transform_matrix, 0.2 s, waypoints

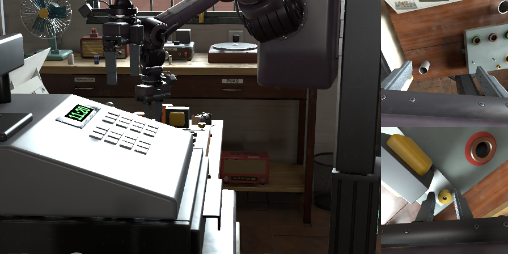R 521 -212 79, -1 1 -100, 40 92 0, 31. L 409 251 313, 0 0 -100, -2 -100 0, 110. Base. Camera -175 1540 561, 30 -92 -26, -95 -31 0
right matrix: -0.915 0.403 -0.011 0.521 0.403 0.915 0.005 -0.212 0.012 0.001 -1.000 0.079; gripper: 0.031
left matrix: 1.000 -0.018 0.000 0.409 -0.018 -1.000 0.002 0.251 -0.001 -0.002 -1.000 0.313; gripper: 0.110
base: 0.000 0.000 0.000

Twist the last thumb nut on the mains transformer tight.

right matrix: -0.944 0.330 -0.004 0.521 0.330 0.944 0.003 -0.212 0.004 0.002 -1.000 0.080
left matrix: 1.000 -0.018 -0.001 0.409 -0.018 -1.000 0.001 0.251 -0.001 -0.001 -1.000 0.313
